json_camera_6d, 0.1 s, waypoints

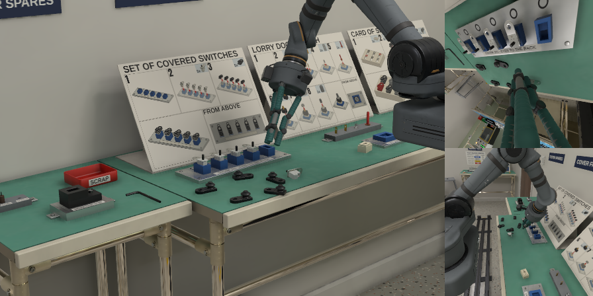R 129 -23 1915, -28 94 -19, 33 28 90, 16. Base. Camera 601, -2 -96 -28
{"arm": {"position": [0.129, -0.023, 1.915], "rotation": [-0.901, -0.190, 0.390, 0.330, 0.284, 0.900], "gripper": 0.016}, "base": [0.000, 0.000, 0.000]}

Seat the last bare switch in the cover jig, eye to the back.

{"arm": {"position": [0.135, -0.018, 1.903], "rotation": [-0.975, -0.189, -0.120, -0.140, 0.097, 0.985], "gripper": 0.016}, "base": [0.000, 0.000, 0.001]}
